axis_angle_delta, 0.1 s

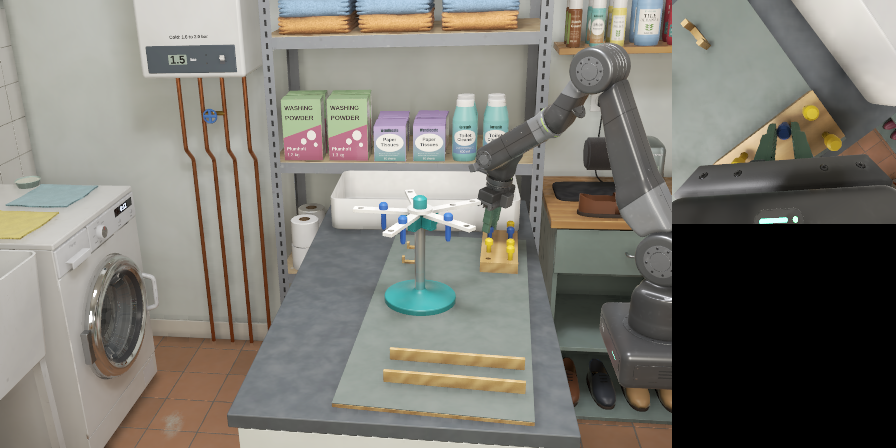R 431 -355 74, 14 -11 -98, -60 -80 0, 20. Base. Camera 544 1570 819, 15 -92 -36, -99 -14 -4

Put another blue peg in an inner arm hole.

rotation: -0.82 -0.57 0.10 0.1; gripper: 0.0
base: 0.0 0.0 0.0
